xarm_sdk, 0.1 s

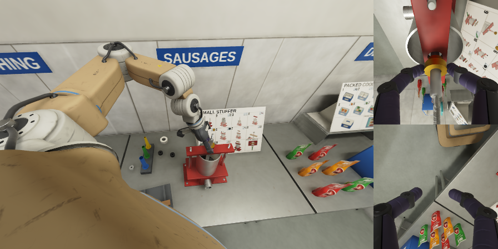R 292 -300 401, 0 0 -100, 17 99 0, 40, tips 0 -29 146, 0 28 146. L 376 181 297, 31 -29 -90, 70 71 1, 31, tips 0 24 146, 0 -23 146. Base. Head 40 45. Camera 77 53 730, 54 46 -71, 65 -76 0
right.set_servo_cartesian([292.4, -300.5, 400.9, -180.0, 0.0, 170.4])
right.set_gripper_position(268)
right.move_thumb(0.0, -28.7, 145.6)
right.move_index(0.0, 27.6, 146.4)
left.set_servo_cartesian([375.5, 180.7, 297.0, 179.5, 25.3, 135.4])
left.set_gripper_position(206)
left.move_thumb(0.0, 23.9, 145.6)
left.move_index(0.0, -23.2, 146.2)
base.move(0.0, 0.0, 0.0)
head.move(40.5, 45.1)

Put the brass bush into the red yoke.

right.set_servo_cartesian([292.1, -300.6, 400.9, -179.9, 0.0, 170.4])
right.set_gripper_position(270)
right.move_thumb(0.0, -29.0, 145.6)
right.move_index(0.0, 28.0, 146.4)
left.set_servo_cartesian([375.4, 180.7, 292.3, 179.5, 25.4, 135.4])
left.set_gripper_position(105)
left.move_thumb(0.0, 13.5, 142.6)
left.move_index(0.0, -8.4, 141.6)
base.move(0.0, 0.1, 0.0)
head.move(40.4, 45.1)
